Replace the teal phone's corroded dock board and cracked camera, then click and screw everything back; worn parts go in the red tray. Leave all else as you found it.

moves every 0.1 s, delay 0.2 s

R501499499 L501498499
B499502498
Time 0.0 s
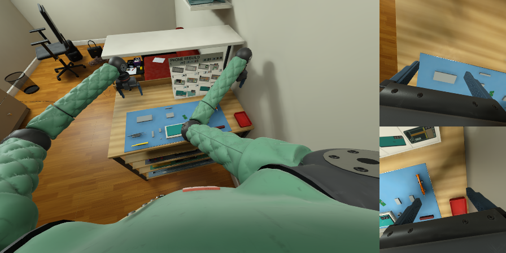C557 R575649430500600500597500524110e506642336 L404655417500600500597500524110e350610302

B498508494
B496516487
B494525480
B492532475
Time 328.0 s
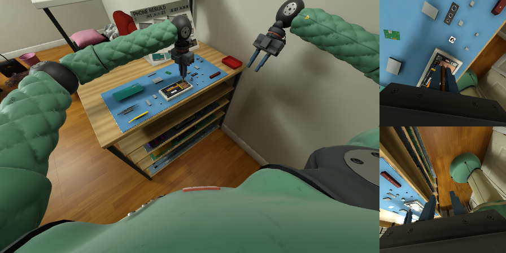C557 R576592396460586469562500421034e677563316 L491611410499600499587500451012e385570345

L500501499501445500500e506510501
L500500499501446500500
L499501499500445500500
L499501499500444500500
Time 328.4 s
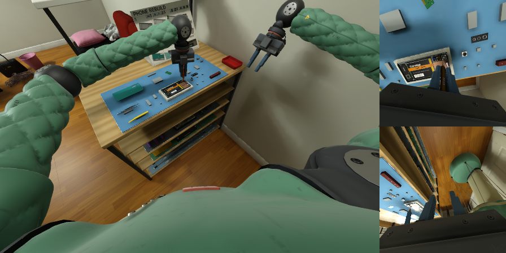C557 R576592396460586469562500421034e677563316 L491611410500600499595501530012e385573345

L499500499501444500500e506512500
L500501499501446500500
L500501499500445500500
L499501499500448500500e507513500
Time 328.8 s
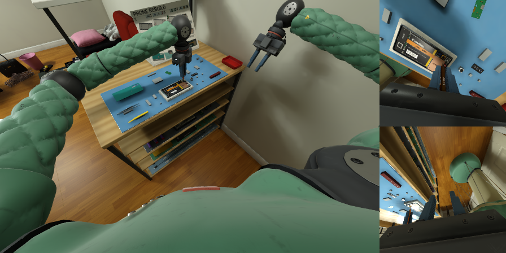C557 R576592396460586469562500421034e677563316 L491611410500600499542501591012e386578344

L499501499500460500500
L499501498500476500500
L500501498500489500500
hold
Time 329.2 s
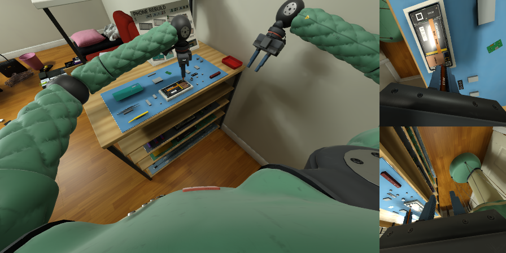C557 R576592396460586469562500421034e677563316 L491611410500600499477501597012e387582344

hold
L499499499500504500500
L499497499500511500500
L499497498500529499500
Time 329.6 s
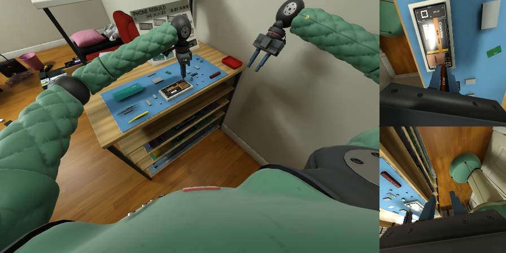C557 R576592396460586469562500421034e677563316 L491611410500600499472501596012e388583344

L500497498500546499500e501489503
L499497498500554500500
L499498499500555500500
L499498499500555499500e502491503
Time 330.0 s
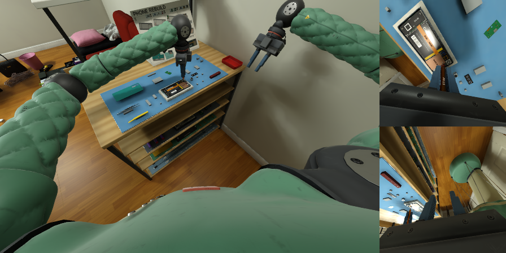C557 R576592396460586469562500421034e677563316 L492610410500600499522501598012e387580343

L499498499500555499500
L499498498500554499500
L500498499500555499500e503491503
L500498499500554500500
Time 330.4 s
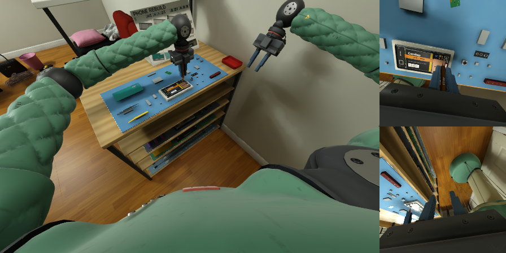C557 R576592396460586469562500421034e677563316 L491610410500600499587500549012e385575344

L499499498500554500500
L499499498500555499500
L499498499500555499500e504493503
L499498499500555499500
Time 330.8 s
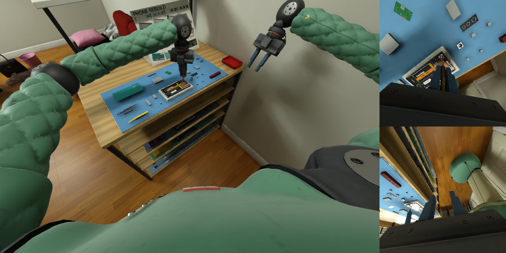C557 R576592396460586469562500421034e677563316 L491610410500600499595500470012e385571344

L499498499500555500500
L500499499501554500500
L500498499501555499500e505495503
L499498499500555499500
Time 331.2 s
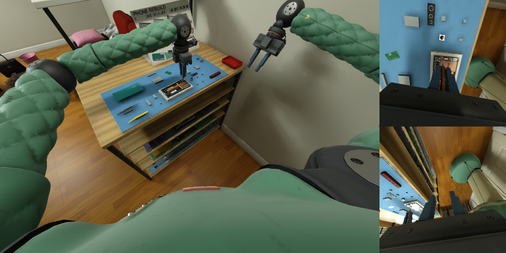C557 R576592396460586469562500421034e677563316 L491610410499600499543499410012e384568345

L499498499500554500500
L499499499500555500500e505495503
L500498499500556499500
L500498499500555499500
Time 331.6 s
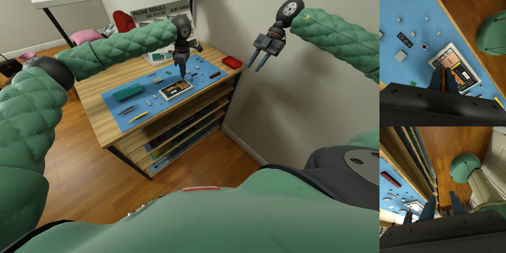C557 R576592396460586469562500421034e677563316 L491611410499600499463499407012e384566345

L499498499500555499500e504498502
L499498499501555500500
L499498499501554499500
L500499498500555499500e504498502
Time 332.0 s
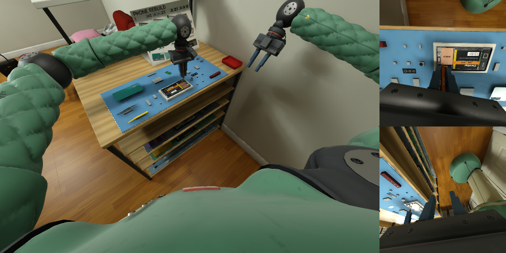C557 R576592396460586469562500421034e677563316 L491610410500600499407500464012e383563345

L500499498500555500500
L500498499500555500500
L499498499500552499500e504499502
L499498499500537499500
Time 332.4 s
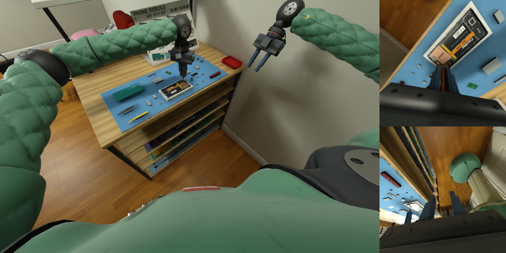C557 R576592396460586469562500421034e677563316 L492610410500600500410500544012e383561345

L499498499500519500500
L499498499500507500500
hold
hold
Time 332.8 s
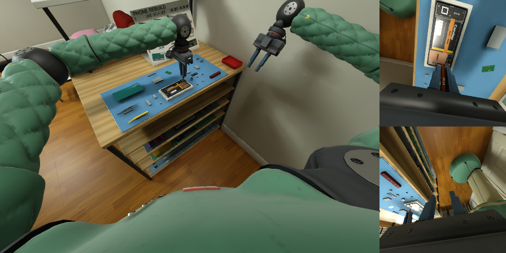C557 R576592396460586469562500421034e677563316 L491610410500600499439501580012e383560345

hold
L500500498500499500500
L500502498500494500500
L500501499500476500500
L499500499500457500500
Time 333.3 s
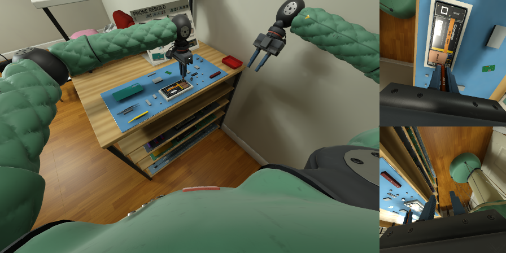C557 R576592396460586469562500421034e677563316 L492611410500600499439501579012e383560345

L499500499500448500500e505505502
L499500499500446500500
L499500499500446501500
L499500499500446501500
